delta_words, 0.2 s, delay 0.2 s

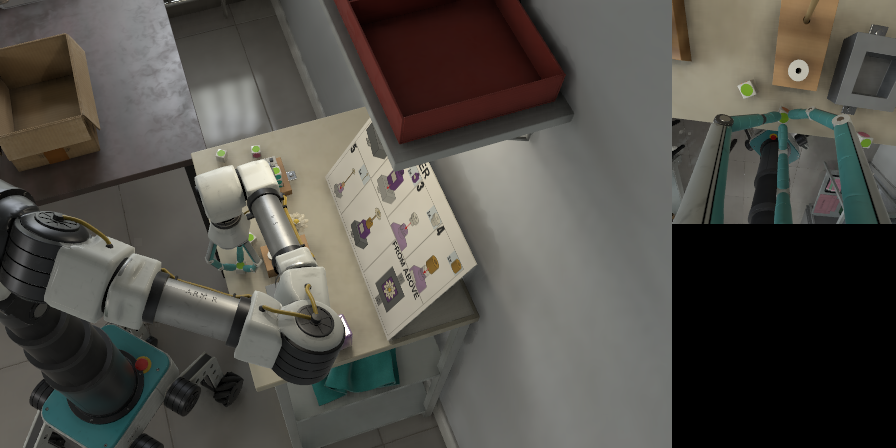R -218 1358 659, 0 100 0, -6 0 -100, 14, tips 0 -12 198, 14 6 199, -12 5 199. Camera 1389, -1 87 49, 100 1 0

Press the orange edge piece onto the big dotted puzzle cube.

R right 1 up 8 away 2 close 14t500505499i489496497m511496497
